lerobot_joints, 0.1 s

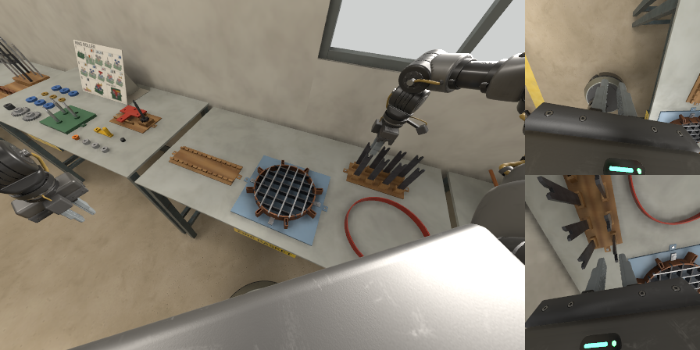R joints 112 60 -132 83 -69 14 60, 497 -562 193, 0 0 -100, -78 63 0, 24. L joints 113 55 -121 113 -74 7 1, 462 400 223, 0 0 -100, 59 -81 0, 18. Torso joints 786. Base. Head -15 53. Camera 122 -19 694, 58 -16 -80, -26 -97 0
{"right_j1.pos": 112.1, "right_j2.pos": 60.1, "right_j3.pos": -131.9, "right_j4.pos": 82.7, "right_j5.pos": -69.2, "right_j6.pos": 13.6, "right_j7.pos": 60.0, "right_grip.pos": 22, "left_j1.pos": 112.9, "left_j2.pos": 55.2, "left_j3.pos": -121.5, "left_j4.pos": 113.0, "left_j5.pos": -73.6, "left_j6.pos": 7.2, "left_j7.pos": 1.4, "left_grip.pos": 16, "t1.pos": 786.0, "forward.pos": 0.0, "left.pos": 0.0, "turn_left.pos": 0.0, "pan.pos": -15.0, "tilt.pos": 53.0}

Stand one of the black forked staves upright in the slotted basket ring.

{"right_j1.pos": 112.0, "right_j2.pos": 60.1, "right_j3.pos": -131.9, "right_j4.pos": 82.8, "right_j5.pos": -69.0, "right_j6.pos": 13.4, "right_j7.pos": 60.1, "right_grip.pos": 22, "left_j1.pos": 112.9, "left_j2.pos": 55.2, "left_j3.pos": -121.5, "left_j4.pos": 113.0, "left_j5.pos": -73.6, "left_j6.pos": 7.2, "left_j7.pos": 1.4, "left_grip.pos": 16, "t1.pos": 786.0, "forward.pos": 0.0, "left.pos": 0.0, "turn_left.pos": 0.0, "pan.pos": -15.0, "tilt.pos": 53.0}
